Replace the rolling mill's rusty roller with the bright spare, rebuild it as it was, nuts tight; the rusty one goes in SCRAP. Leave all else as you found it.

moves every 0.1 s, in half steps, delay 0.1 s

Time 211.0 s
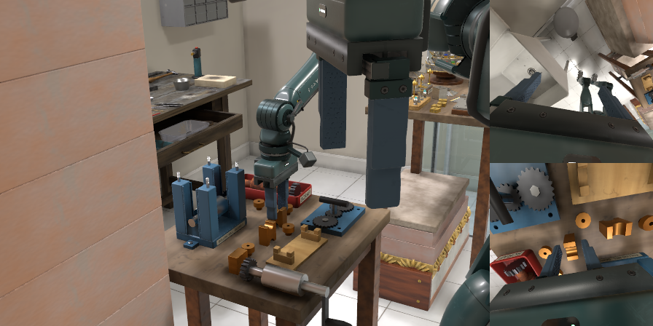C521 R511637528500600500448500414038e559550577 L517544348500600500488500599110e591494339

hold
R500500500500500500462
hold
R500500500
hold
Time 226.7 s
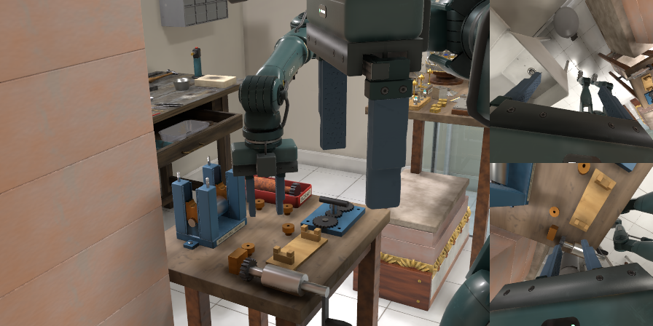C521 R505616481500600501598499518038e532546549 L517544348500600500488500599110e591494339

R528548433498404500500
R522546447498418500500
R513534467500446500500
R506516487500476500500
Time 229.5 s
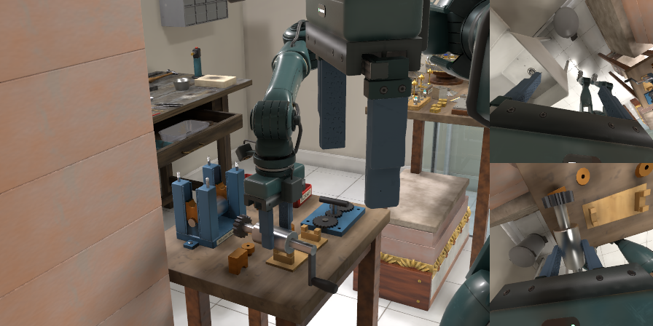C521 R507621472500600500568500573040e529549543 L517544348500600500488500599110e591494339

R453430572500562500500e523466548
R453434576500562502500e524468544
R452440578500562502500e525474540
R450446580500562500500e523478534
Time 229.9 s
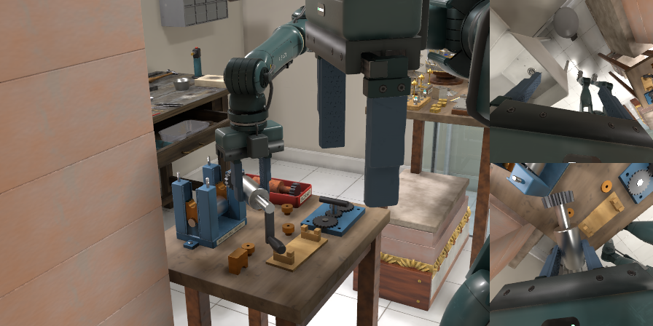C521 R497607488500600500594500533040e534542553 L517544348500600500488500599110e591494339

R448448581500562500500e522480529
R450452584500562500500e515482520
R448456583500562500500e516484518
R450466582500560500500e507488509
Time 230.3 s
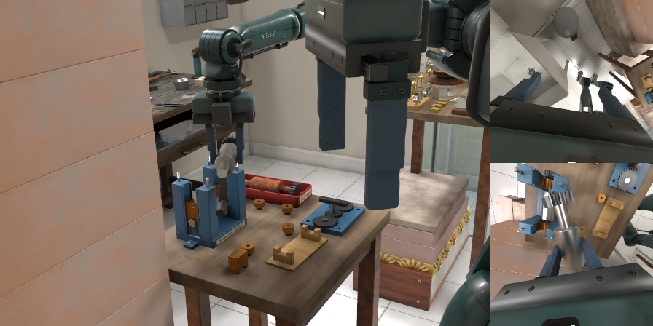C521 R485597507500600500599499486040e539538560 L517544348500600500488500599110e591495339

R455486574502554500500e507498507
R471522548502536502500e502508502
R487556518500518502500
R497562504500506500500
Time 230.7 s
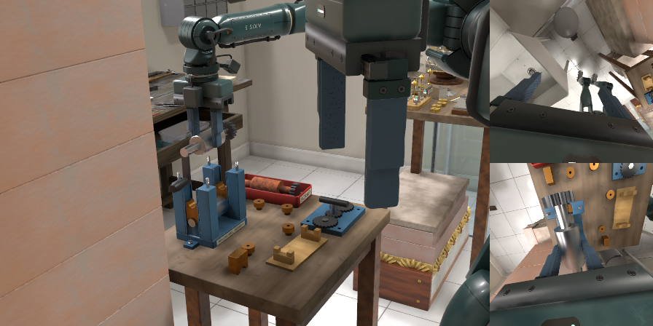C521 R476594521500600500587500450040e540537562 L517544348500600500488500599110e591495339

R500544498
R502520498
R502502498
hold
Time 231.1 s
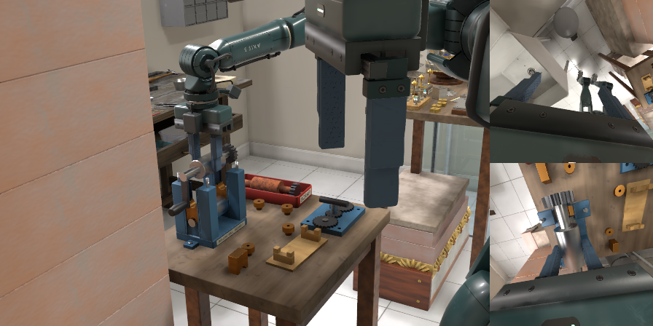C521 R475608523500600500584500446040e539542561 L517544348500600500488500599110e591495339

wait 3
R502490498
hold
R502490498
hold
hold
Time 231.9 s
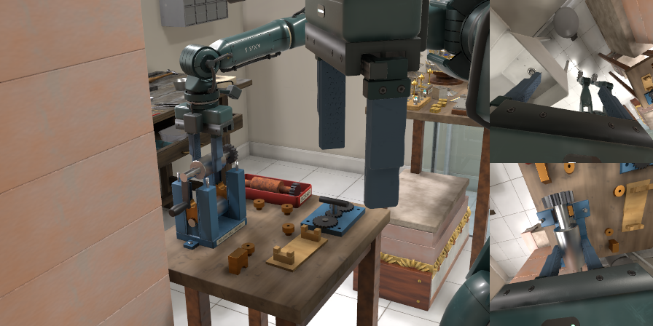C521 R475607522500600500584500446040e540542561 L517544348500600500488500599110e591495339

R500516500
R500540498502500498500
R500554498
R500548500
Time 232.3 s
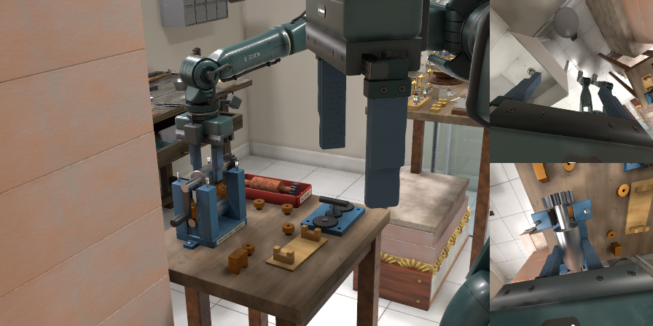C521 R475614522501600501584499447040e539544560 L517544348500600500488500599110e591495339

R502536500
R500522500
R500508498
hold
